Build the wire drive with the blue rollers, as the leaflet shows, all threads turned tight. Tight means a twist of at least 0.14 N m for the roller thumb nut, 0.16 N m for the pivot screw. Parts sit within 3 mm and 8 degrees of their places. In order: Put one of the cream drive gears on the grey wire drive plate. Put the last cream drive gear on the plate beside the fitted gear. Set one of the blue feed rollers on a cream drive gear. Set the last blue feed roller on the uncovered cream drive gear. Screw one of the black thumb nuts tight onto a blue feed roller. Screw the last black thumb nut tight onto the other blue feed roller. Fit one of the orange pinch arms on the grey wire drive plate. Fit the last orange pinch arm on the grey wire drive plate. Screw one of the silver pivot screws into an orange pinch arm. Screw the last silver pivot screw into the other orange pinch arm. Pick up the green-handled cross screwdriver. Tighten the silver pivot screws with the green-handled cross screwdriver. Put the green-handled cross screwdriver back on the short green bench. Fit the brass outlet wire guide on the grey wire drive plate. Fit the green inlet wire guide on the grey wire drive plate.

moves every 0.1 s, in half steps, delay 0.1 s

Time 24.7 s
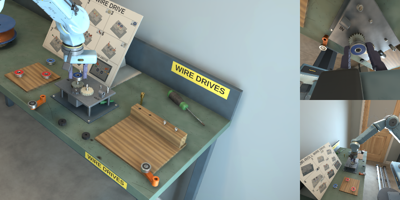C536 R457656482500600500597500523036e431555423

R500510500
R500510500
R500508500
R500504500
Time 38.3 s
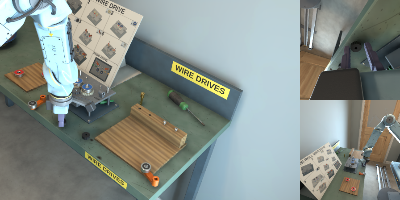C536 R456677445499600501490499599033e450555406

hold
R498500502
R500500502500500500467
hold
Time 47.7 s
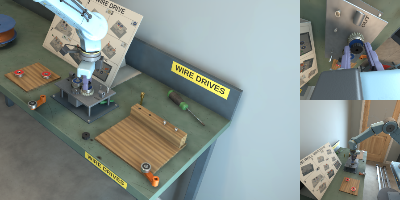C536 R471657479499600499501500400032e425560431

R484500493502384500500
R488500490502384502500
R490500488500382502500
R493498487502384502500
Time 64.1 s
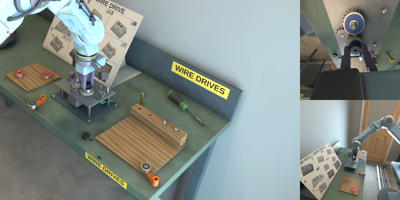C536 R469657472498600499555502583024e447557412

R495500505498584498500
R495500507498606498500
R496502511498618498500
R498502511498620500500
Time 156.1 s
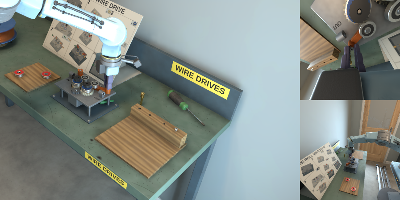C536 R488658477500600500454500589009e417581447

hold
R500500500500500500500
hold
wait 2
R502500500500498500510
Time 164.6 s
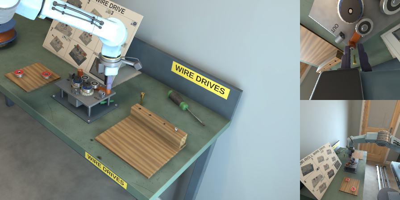C536 R488658477500600500467500594018e416582448

R509502494500428500500
R508502500500404502500
R507502505500392502500
R505502507500388502500
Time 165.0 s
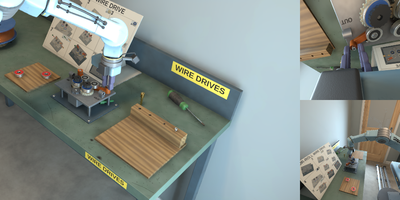C536 R489658476500600499426501567018e421578444

R501502506500388502500
R500502508500388502500
R498502509500388502500
R498502509500388500500
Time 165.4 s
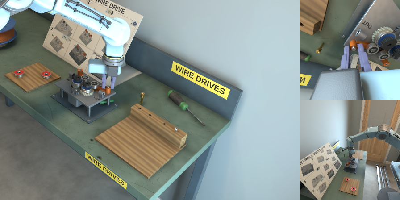C536 R490658478500600499402500479018e427573439

R495502507500390500500
R493502507500388502500
R493502507500400502500
R494500503500418500500
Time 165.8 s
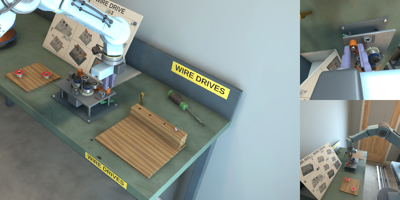C536 R489658479500600500450500414018e433570434

R494502501500446500500
R497502496500478500482
R499504494
hold
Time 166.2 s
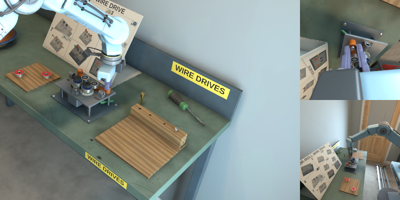C536 R489658479500600500480500402015e435568431

hold
hold
R500504498498518500500
R502504498498546500500
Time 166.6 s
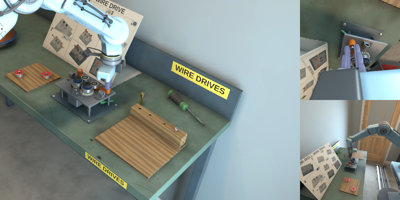C536 R488658479501600500478500402009e435568431

R503504495500576500500
R503504495500600500500
R503504493498612500500
R503504493498616498500
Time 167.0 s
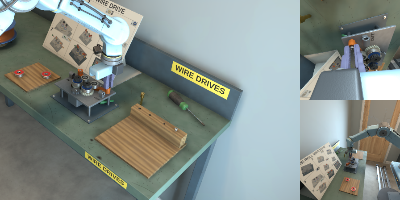C536 R489658479500600500428500431009e432570434

R502504491498616498500
R500504492500616498500
R500506492500616498500
R499506492498618500500
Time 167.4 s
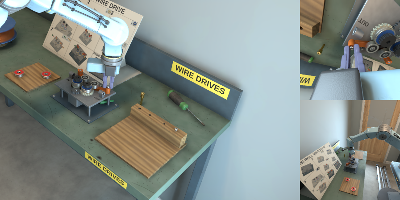C536 R489658478500600500400500497009e426573440

R499506492498616498500
R499506492498616498500
R497506493498604498500
R499506494498586498500
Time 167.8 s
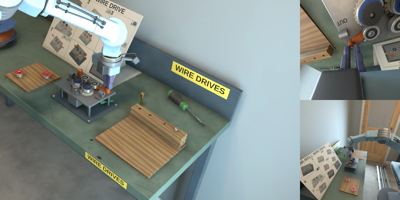C536 R489658477500600500439500580009e420578445

R499506494498558500500
R501506496498526500500
hold
hold
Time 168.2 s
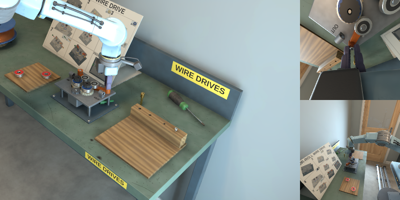C536 R488658477500600500468500595010e417582447

R500500500500500500500
hold
hold
hold
R502500500500500500510
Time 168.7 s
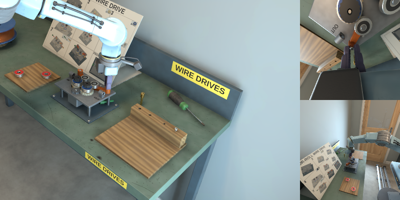C536 R488658477500600500468500595009e417582447

R502500500500500500507
hold
hold
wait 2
R501488496498502498500
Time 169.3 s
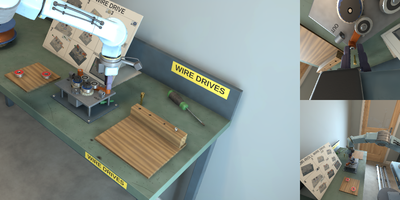C536 R488658477500600500468500595017e417582447

R506476491
R516472487500486500500
R529474482500468502500
R545478477500448502500
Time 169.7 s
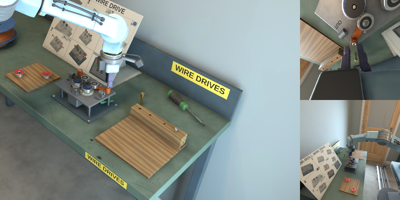C536 R489655476501600499468501595017e418579446

R559484468500434500500
R566490463502426500500
R568494461500422502500
R570496462500422502500
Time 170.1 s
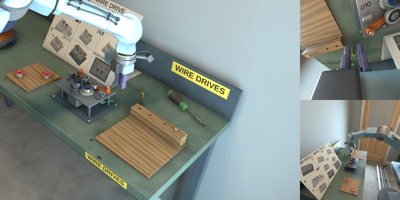C536 R501650469501600500427501568017e429575439

R572500462500422502500
R572502460502420500500
R570504460502420500500
R570506462500420500500
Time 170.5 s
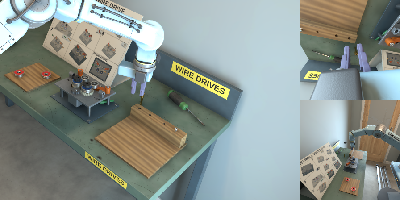C536 R517650460500600500401500516017e445576430

R572508462500420500500
R570510460500422502500
R570512460500420502500
R568514463502422500500
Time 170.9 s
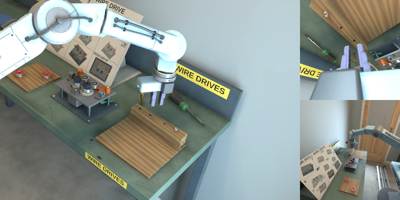C536 R532651451500600500409500457017e460581420

R566516463502424500500
R557516469502432500500
R548518475500446500500
R537518481500466498500
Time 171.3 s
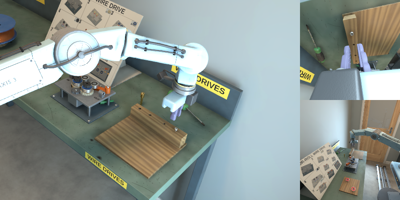C536 R546655444500600500446500416017e472593411

R526520485500486500500
R513512493500496500500
hold
R500500500
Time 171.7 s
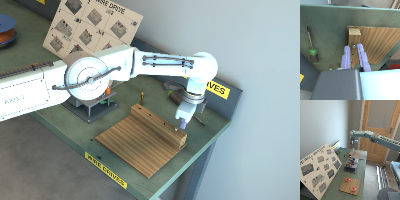C536 R552658440500600500460500408017e478604406

hold
hold
hold
R498502502
R496506503
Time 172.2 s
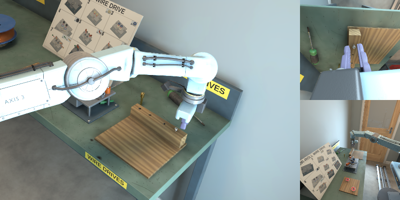C536 R552658440500600500460500408017e478604407

R494508503
R494508503
R494508503
R493510503
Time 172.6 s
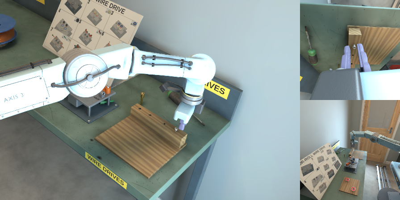C536 R551660441500600500460500408017e477602408

R493508503
R494508501
R494510501
R494510503
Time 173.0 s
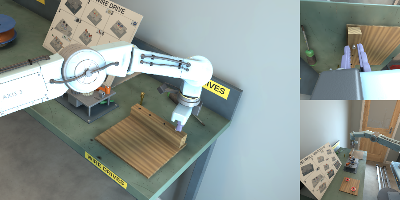C536 R549662441500600500460500408017e476600409

R493510503
R494508503
R494508503
R494510503
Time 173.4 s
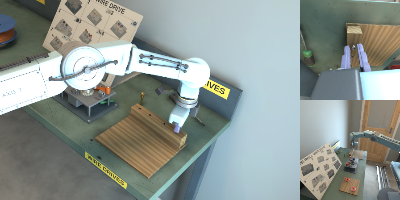C536 R548664442500600500460500408017e475599410

R494508503
R496508501
R500506500
R502506500
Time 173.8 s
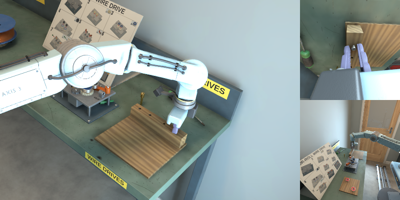C536 R547666442500600500460500408017e474598410

R500506500
R500506498
R500508500
R500500500
hold
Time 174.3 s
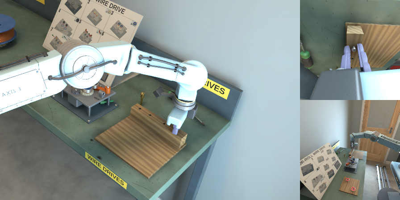C536 R547666442501600500460500408017e474599410

hold
hold
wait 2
R500496498
R499492496
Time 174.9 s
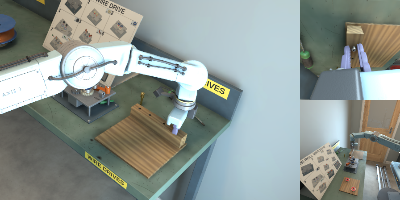C536 R547666442500600500460500408017e474599410

R497494496
R498500498500500500483
hold
hold
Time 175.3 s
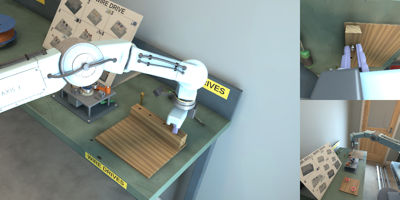C536 R547665442500600500460500408010e474597410

hold
hold
hold
R500482500
